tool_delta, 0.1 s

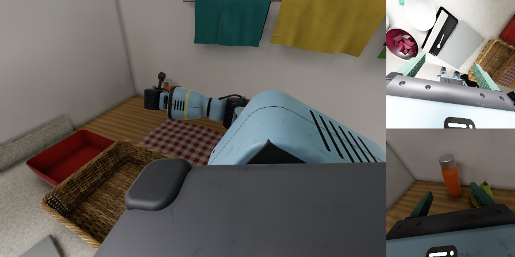R -138 352 763, 3 34 94, 100 -1 -3, 87. L -419 35 -80, 0 100 1, 31 0 95, 110. Base. Head -72 36. Camera 1389, 0 59 81, 100 0 0

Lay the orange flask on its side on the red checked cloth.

R500500519500500500500 L500500500 B500500500
